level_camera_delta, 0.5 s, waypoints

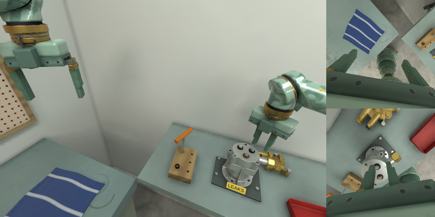R 333 380 372, 1 100 0, 58 0 -81, 28. L -269 173 340, 0 100 0, 99 0 11, 110. Base. Camera 1412, 0 54 84, 100 0 0

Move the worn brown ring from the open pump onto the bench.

R452507481500460501500 L500500500500500500500 B500500501
